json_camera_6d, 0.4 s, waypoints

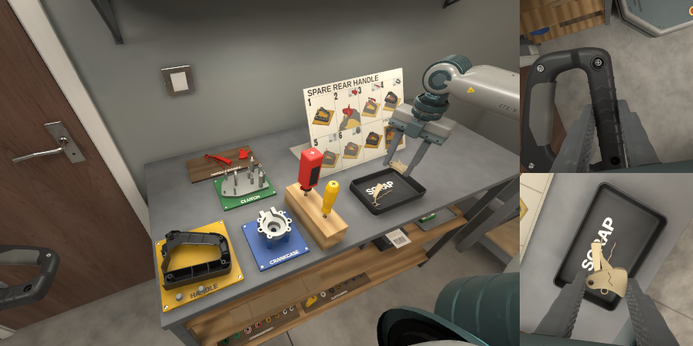R 394 -19 685, -1 73 69, 67 51 -54, 50. L -456 213 401, 0 72 70, 26 67 -69, 29. Base. Head -24 44. Camera 596, 0 -72 -70
{"right": {"position": [0.394, -0.019, 0.685], "rotation": [0.741, -0.456, 0.494, 0.672, 0.511, -0.536], "gripper": 0.050}, "left": {"position": [-0.456, 0.213, 0.401], "rotation": [0.965, -0.182, 0.188, 0.262, 0.675, -0.690], "gripper": 0.029}, "base": [0.000, 0.000, 0.000], "head": [-0.418, 0.769]}

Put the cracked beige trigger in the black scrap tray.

{"right": {"position": [0.457, -0.004, 0.750], "rotation": [0.805, -0.413, 0.427, 0.594, 0.554, -0.584], "gripper": 0.040}, "left": {"position": [-0.455, 0.212, 0.401], "rotation": [0.965, -0.183, 0.187, 0.261, 0.675, -0.690], "gripper": 0.000}, "base": [0.000, 0.000, 0.000], "head": [-0.418, 0.769]}
